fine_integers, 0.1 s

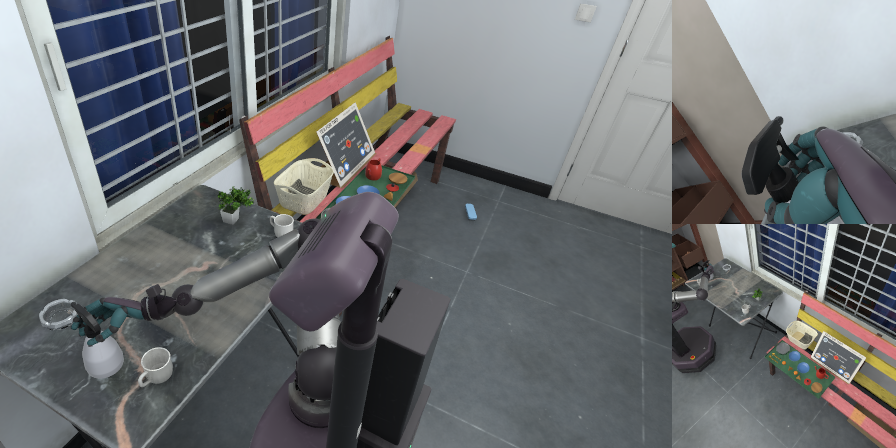R 601 161 865, 21 91 -35, 97 -13 22, 33, tips 16 22 124, 21 78 125, 4 62 124, -13 66 122, -28 68 110. Base. Camera -186 523 1771, 33 -71 -62, -88 -47 7
60103,16075,86499,-15334,-15537,-12812,3329,1605,2202,12401,2078,7839,12472,414,6224,12438,-1264,6608,12159,-2782,6791,10956,0,0,0

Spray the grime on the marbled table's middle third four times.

60106,16061,86500,-15355,-15545,-12845,1852,1557,2676,12346,2076,7535,12488,425,6151,12429,-1266,6587,12161,-2772,6761,10954,4,-4,-1
